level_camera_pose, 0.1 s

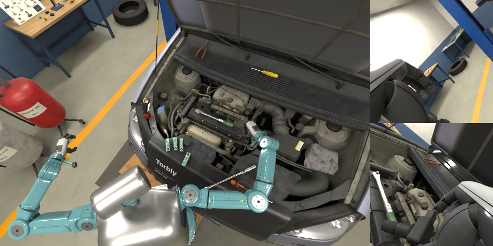R 308 989 478, -14 94 31, -17 -34 93, 36, tips 15 12 124, 15 81 125, 6 44 63. L -697 887 374, -9 87 49, 16 50 -85, 46, tips 15 -16 124, 21 -77 125, 4 -77 125. Base. Camera 2006, -6 88 48, 100 7 0
R577747369486594531483466593036t500500500i500500500m500500500 L326722343491587549516550415046t500500500i500500500m500500500 B500500500

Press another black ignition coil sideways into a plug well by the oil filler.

R568745383501594534462469587021t502535492i504467492 Li499499500
